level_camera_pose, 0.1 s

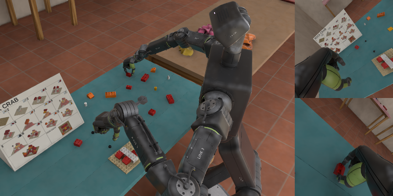R -80 1139 1574, 0 100 0, -84 0 55, 16, tips 15 24 124, 15 68 125, 7 44 74, -10 40 65, -21 39 59. L -112 829 747, 0 100 0, 75 0 -66, 22, tips 15 -21 124, 15 -73 125, 6 -44 74, -10 -40 66, -22 -40 59. Base. Camera 1164, 2 65 76, 100 -4 0
R480785643500600500416500555016t500500500i500500500m500500500r500500500l500500500 L472707437500600500575500434022t500500500i500500500m500500500r500500500l500500500 B500500500

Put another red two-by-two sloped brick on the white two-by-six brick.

R480783644500600500416500555000t501517495i502484495m500500497r500500497l501500497 L472707437500600500575500434023m500500501
